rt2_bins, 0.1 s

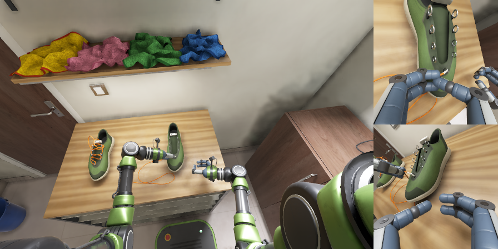R 439 -110 946, 64 58 -50, 41 -81 -42, 13, tips 0 -16 129, 12 14 131, -12 15 130. L 500 31 969, 23 -48 -84, -36 -85 39, 0, tips 0 4 128, 12 -1 130, -12 0 130. Base. Camera 106 -11 1785, 59 -9 -80, -15 -99 0

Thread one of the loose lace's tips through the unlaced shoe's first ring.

0 128 128 128 128 128 128 229 128 128 128 128 128 128 128 128 128 128 128 127 132 128 129 255 128 128 128 128 128 128 128 128 128 128 128 128
